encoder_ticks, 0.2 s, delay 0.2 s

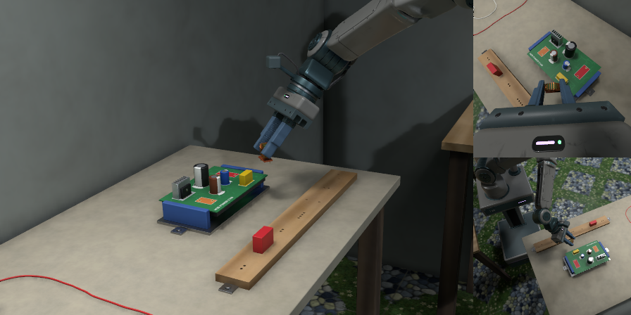R joints -72 62 -67 111 114 63 76, 575 321 117, 37 52 -77, 81 -58 0, 29. Torso joints 530. Camera -1 1240 490, 54 -77 -34, -83 -56 -4
1226,2754,1280,3307,3343,2769,2918,29,530

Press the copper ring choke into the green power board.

1308,2799,1314,3107,3272,2859,2894,0,530
